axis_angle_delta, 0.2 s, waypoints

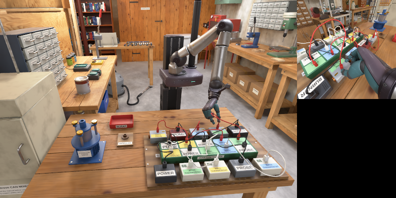R 515 91 96, 60 17 -78, 34 -94 6, 15, tips 15 26 125, 15 68 126, 6 43 74, -10 40 66, -21 39 59. Base. Camera 1284 -422 670, -88 14 -45, 16 99 -1

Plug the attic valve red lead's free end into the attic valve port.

position: -3.9 -0.3 4.4; rotation: 0.49 -0.49 -0.72 0.1; gripper: 1.4; thumb: 0.1 -0.1 -0.1; index: 0.0 0.0 -0.1; middle: 0.0 0.0 0.0; ring: 0.0 0.0 0.0; little: 0.0 0.0 0.0
base: 0.0 0.0 0.0
